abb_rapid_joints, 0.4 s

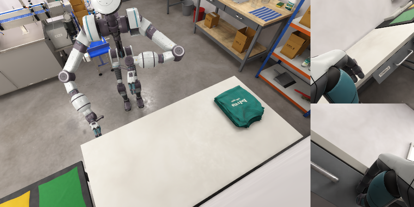R joints 58 46 -72 69 -99 -44 163, 846 -326 727, 85 19 -49, 48 12 87, 4, tips 21 46 153, 30 69 154, 6 70 154. L joints 85 43 -89 139 11 -95 89, 552 44 934, 26 0 -97, -97 3 -26, 70, tips 21 -13 153, 30 -103 155, 5 -103 154. Torso joints 478. Base. Camera 1588 61 2094, -58 10 -81, 24 97 -5
T_ROB_R: MoveAbsJ [58.1,45.9,-72.2,69.4,-98.9,-43.6,163.0], vmax, fine, tool0;
T_ROB_R: g_MoveTo 3.6;
T_ROB_R: Set_thumb [21.1,45.9,152.9];
T_ROB_R: Set_index [30.0,69.3,154.2];
T_ROB_R: Set_middle [5.6,70.5,154.4];
T_ROB_L: MoveAbsJ [85.0,42.9,-88.8,139.1,10.7,-95.3,88.8], vmax, fine, tool0;
T_ROB_L: g_MoveTo 69.5;
T_ROB_L: Set_thumb [21.1,-13.3,153.2];
T_ROB_L: Set_index [30.2,-103.2,154.7];
T_ROB_L: Set_middle [5.5,-103.3,154.3];
Set_torso [478.3];
Set_base [0.0,0.0,0.0];

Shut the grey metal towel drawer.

T_ROB_R: MoveAbsJ [59.2,44.5,-72.5,67.1,-99.4,-42.7,164.3], vmax, fine, tool0;
T_ROB_R: g_MoveTo 6.7;
T_ROB_R: Set_thumb [21.6,45.4,153.0];
T_ROB_R: Set_index [29.0,71.3,155.2];
T_ROB_R: Set_middle [5.7,74.6,156.5];
T_ROB_L: MoveAbsJ [85.0,42.9,-88.8,138.9,10.8,-95.1,88.8], vmax, fine, tool0;
T_ROB_L: g_MoveTo 69.7;
T_ROB_L: Set_thumb [21.2,-13.3,153.2];
T_ROB_L: Set_index [30.1,-102.6,154.7];
T_ROB_L: Set_middle [5.5,-102.8,154.3];
